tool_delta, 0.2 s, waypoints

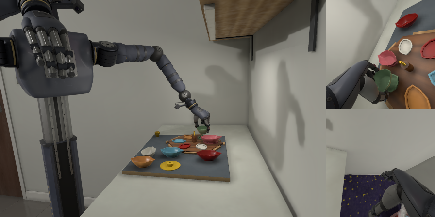R -222 -7 456, 0 100 -1, 63 0 -77, 96, tips 15 -12 123, 21 106 124, 4 106 125, -13 107 122, -28 104 102. L 209 354 1148, 14 98 14, -72 1 70, 31, tips 16 -14 124, 16 -76 125, 6 -45 63, -11 -43 56, -22 -41 51. Base. Camera 1250, -1 19 98, 100 6 0

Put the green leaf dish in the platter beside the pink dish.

R501499499500500500500t500500500 L500500506500500500485t501489499i501511499r500500500l501500500 B500500500
